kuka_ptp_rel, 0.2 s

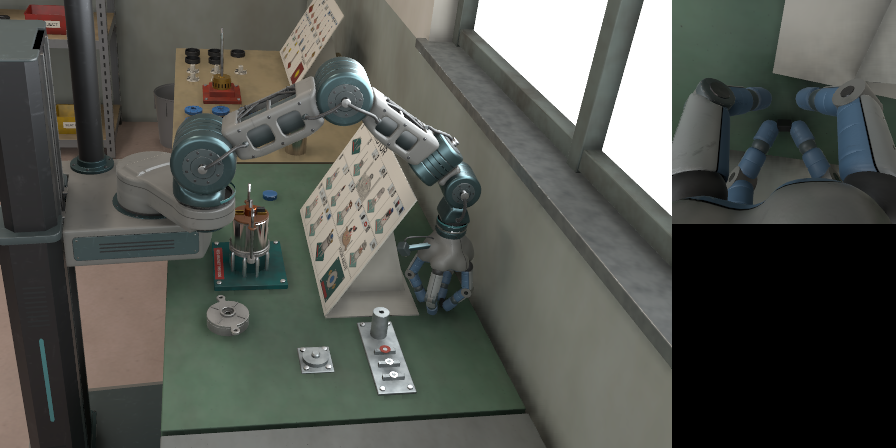R joints 58 -49 54 80 0 47 -61, 606 -211 24, -1 0 -100, 61 79 0, 34, tips 0 -31 157, 30 0 157, 0 23 158, -22 0 158. Torso joints 580. Base. Camera 32 -1373 919, 25 83 -50, 97 -24 8

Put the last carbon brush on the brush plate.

PTP_REL {A1 1.92, A2 0.79, A3 -0.03, A4 0.16, A5 0.12, A6 -0.12, A7 -7.56}
GRIP(19.4)
